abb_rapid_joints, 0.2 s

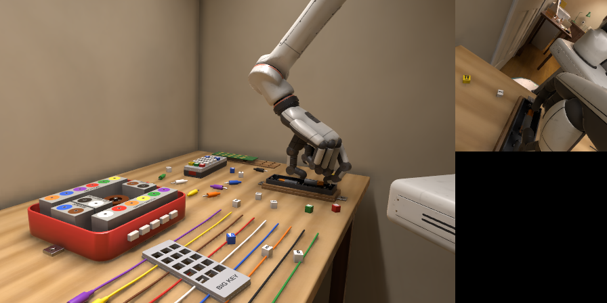R joints -29 34 105 -35 92 146, 443 158 31, 2 0 -100, -76 -65 -2, 25, tips 23 35 155, 24 99 156, 9 64 89, -14 60 79, -31 60 72. Torso joints 493. Base. Camera -252 636 281, 92 -32 -21, -33 -94 3
MoveAbsJ [-29.1,33.8,104.5,-34.6,92.1,145.6], vmax, fine, tool0;
g_MoveTo 25.0;
Set_thumb [23.2,35.1,154.9];
Set_index [23.8,98.6,156.2];
Set_middle [9.0,64.2,89.1];
Set_ring [-14.1,60.4,79.3];
Set_little [-31.4,59.7,71.9];
Set_torso [492.9];
Set_base [0.0,0.0,0.0];

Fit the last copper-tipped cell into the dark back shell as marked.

MoveAbsJ [-29.0,34.2,104.5,-34.1,91.2,145.8], vmax, fine, tool0;
g_MoveTo 9.9;
Set_thumb [24.2,46.5,150.9];
Set_index [25.4,88.4,152.8];
Set_middle [9.1,64.3,89.1];
Set_ring [-14.5,60.3,79.5];
Set_little [-30.8,59.7,71.9];
Set_base [-0.3,0.1,0.0];
